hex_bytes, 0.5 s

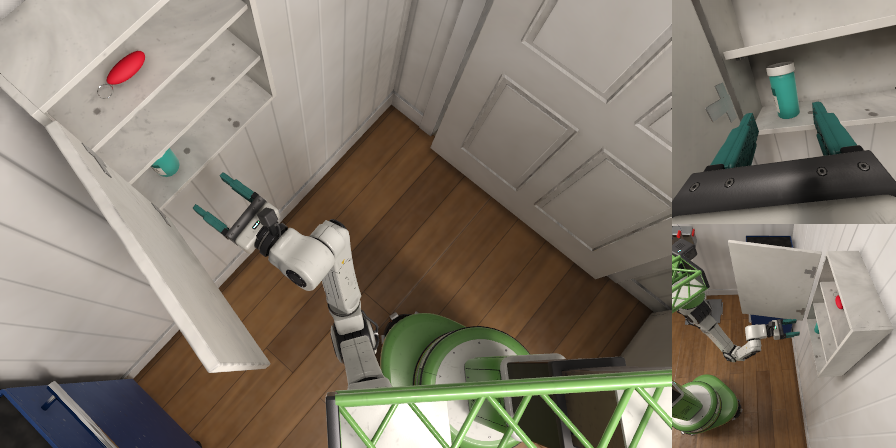R -233 981 308, -80 0 60, 60 0 80, 68. Camera 2309, 0 97 25, 100 0 0

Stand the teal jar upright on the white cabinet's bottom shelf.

done
